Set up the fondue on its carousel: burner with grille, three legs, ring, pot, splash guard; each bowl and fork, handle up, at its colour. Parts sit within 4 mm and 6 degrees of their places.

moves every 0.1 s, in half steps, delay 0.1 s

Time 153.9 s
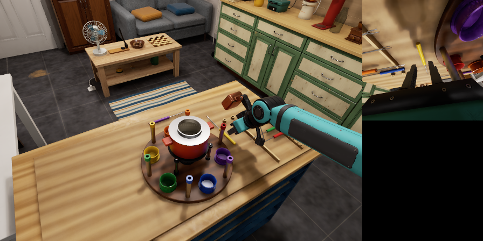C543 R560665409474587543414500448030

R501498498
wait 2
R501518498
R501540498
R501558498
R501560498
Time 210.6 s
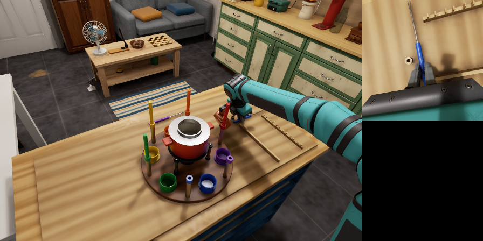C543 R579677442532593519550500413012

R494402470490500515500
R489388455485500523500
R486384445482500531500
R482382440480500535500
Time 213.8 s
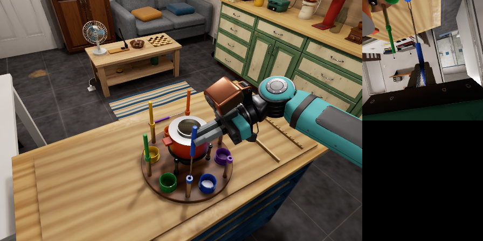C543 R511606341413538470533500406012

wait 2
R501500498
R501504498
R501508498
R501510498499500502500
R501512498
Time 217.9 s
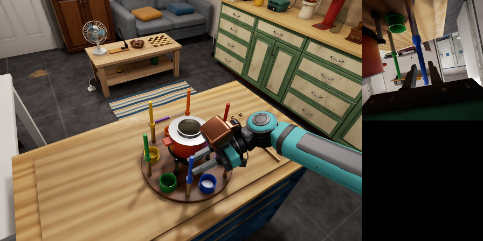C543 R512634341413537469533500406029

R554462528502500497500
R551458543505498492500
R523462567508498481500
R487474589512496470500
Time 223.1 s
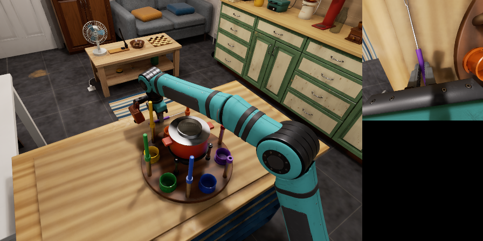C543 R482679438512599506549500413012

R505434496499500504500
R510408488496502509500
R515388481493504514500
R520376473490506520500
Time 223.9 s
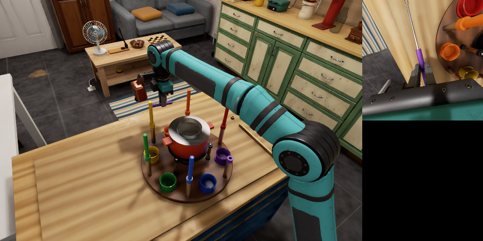C543 R486646432495600498545500411012

R526372464486508525500
R527374463487508527500
R531374460486508529500
R531376456486508532500
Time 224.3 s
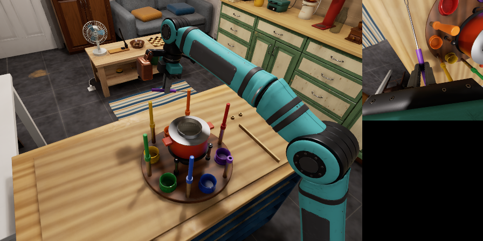C543 R490624426479597491541500409012

R537380450486508532500
R543390442484510535500
R551412433485510538500
R559442424484512540500
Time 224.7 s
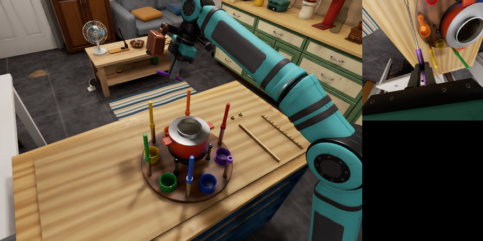C543 R497604417460590484536500407012

R566470417485512541500
R571488413487514542500
R574498412487514542500
R578502410487514542500
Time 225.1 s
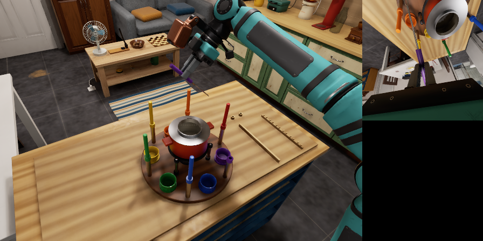C543 R508598403437575481529500404012

R580504411488512540500
R580504411490512541500
R580506411492512542500
R581508412492514542500
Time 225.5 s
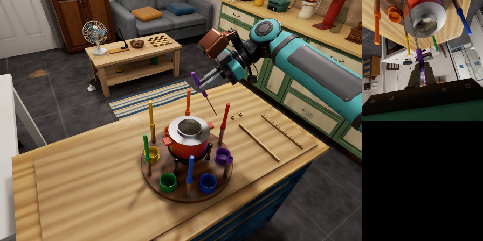C543 R521599387418555482521500402012

R582510410493514541500
R584510411493514541500
R580512414494512539500
R576518420495512537500
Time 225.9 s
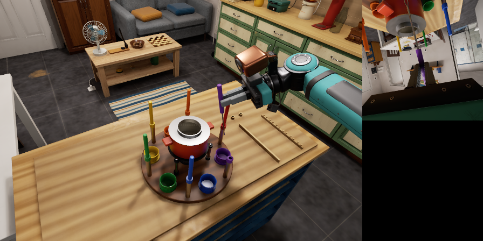C543 R536601371406531488513500401012

R559528438498508529500
R538540460498506518500
R516538482
R506526494499500502500
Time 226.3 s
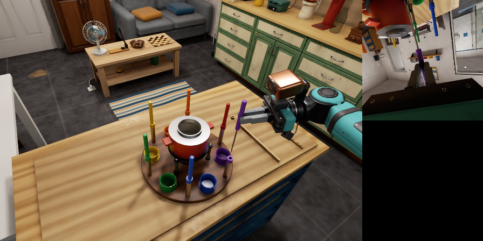C543 R545607361401515493507500400012

hold
hold
hold
hold
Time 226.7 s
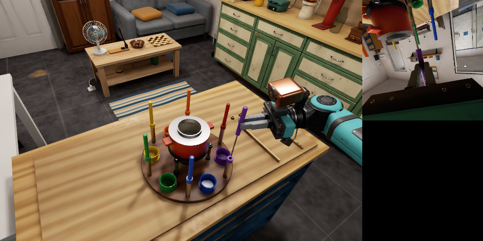C543 R546609361401514493507500400012

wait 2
R501500498
R499504497
R499508497
R501510498
R501510498
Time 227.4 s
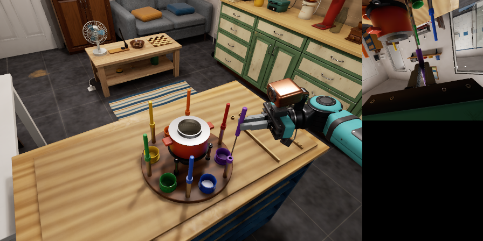C543 R545610361401514493507500400012

R501512498
R501512498
R501510498
hold
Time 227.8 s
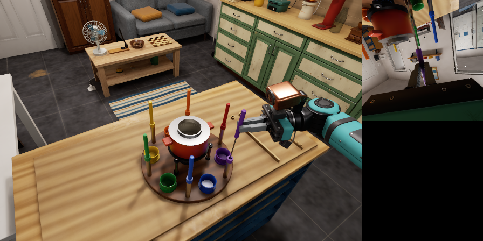C543 R545613361401514493507500400012

hold
hold
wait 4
R502522497
R502546497
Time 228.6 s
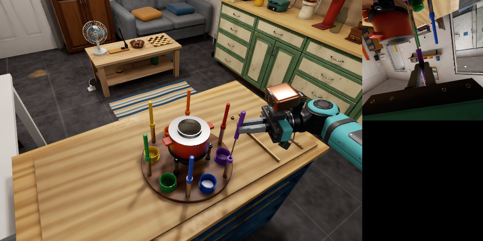C543 R545614361401514493507500400012

R501570498
R501580498
R501584498
R501582498
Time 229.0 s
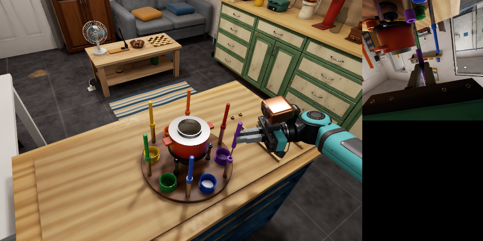C543 R545627361401514493507500400012

R501568498
R501548498
R501524498
hold
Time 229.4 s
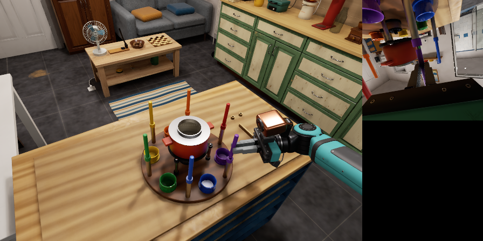C543 R545637361401514493507500400012

R501500498
hold
hold
R503498499500500500517
hold
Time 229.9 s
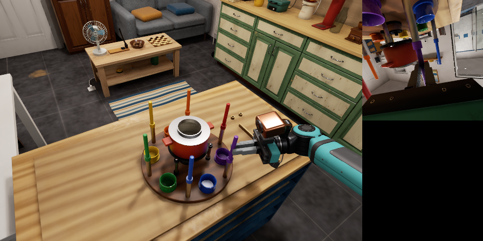C543 R545638361401514493507500400021

hold
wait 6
R520492499
R540486500500500500503
R564478504
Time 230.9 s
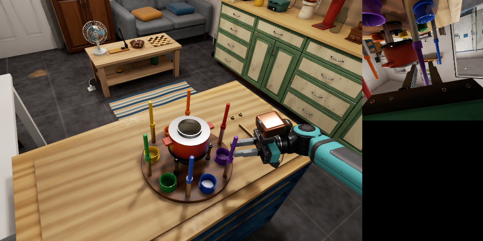C543 R547637361401514493507500400029

R575470506500500500509
R587458506
R592448505500500500513
R597438506
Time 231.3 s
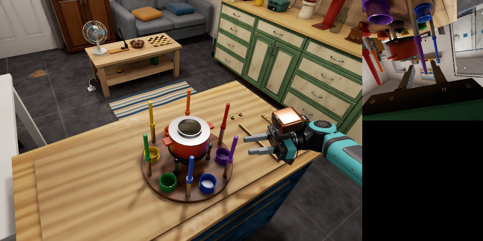C543 R560632362401514493507500400050

R594434506500500500506
R579440506
R560454503
R535472501
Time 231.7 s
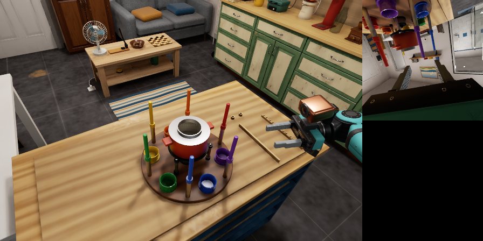C543 R576621363401514493507500400060

hold
hold
hold
hold
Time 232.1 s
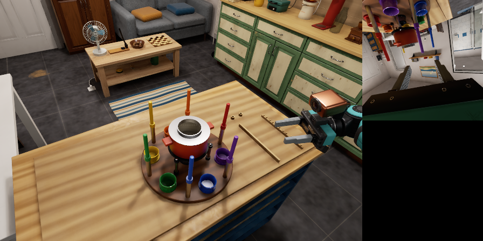C543 R579619363401514493507500400060

hold
hold
hold
hold
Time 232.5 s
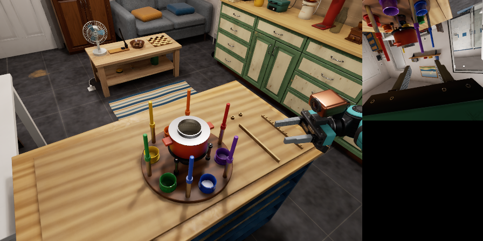C543 R579619363401514493507500400060

hold
hold
hold
hold
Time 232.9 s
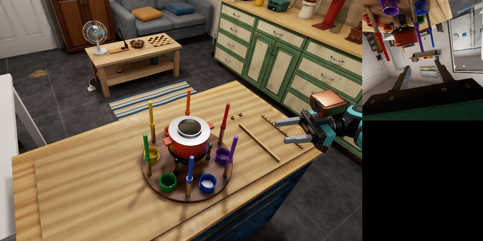C543 R578619363401514493507500400060

done
